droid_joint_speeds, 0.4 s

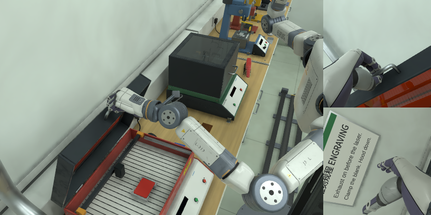R joints 75 64 2 125 51 -98 134, 434 -399 814, 90 41 16, 44 -87 -20, 96, tips 15 -12 123, 21 106 124, 4 106 125, -13 107 122, -28 104 102. L joints 63 48 -42 87 41 -34 26, 769 298 498, 72 -14 -68, -67 13 -73, 0, tips 16 -43 122, 23 -53 124, 6 -50 124, -10 -40 63, -21 -39 56. Torso joints 823. Base. Camera 453 956 1078, 18 -75 -63, -97 -23 0

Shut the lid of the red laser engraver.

[0.00, 0.00, 0.00, 0.00, 0.00, 0.00, 0.00, 0.00, 0.000, 0.000, 0.000, 0.000, 0.000, 0.000, 0.000, 0.000, 0.000, 0.000, 0.000, 0.000, 0.000, 0.000, 0.000, -0.93, 0.50, 0.49, 0.77, -0.47, 0.17, 0.60, 1.00, 0.000, 0.000, 0.000, 0.000, 0.000, 0.000, 0.000, 0.000, 0.000, 0.000, 0.000, -0.006, -0.001, -0.001, -0.007, 0.000, 0.000, 0.000, 0.000]
